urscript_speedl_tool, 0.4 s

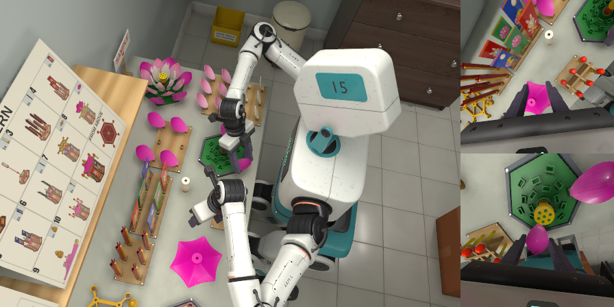R 196 1211 634, 29 93 -24, 64 -1 76, 60. L 47 1118 392, -24 97 7, 81 16 57, 46. Base. Camera 1265, 11 87 48, 99 -12 0

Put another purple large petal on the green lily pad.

speedl(in_tool([-0.002, 0.000, -0.005, 0.00, 0.00, 0.00]), a=5) # right
rq_move(109) # right
speedl(in_tool([0.000, 0.000, 0.000, 0.00, 0.00, 0.00]), a=5) # left
rq_move(163) # left
set_base([0.000, 0.000, 0.000])
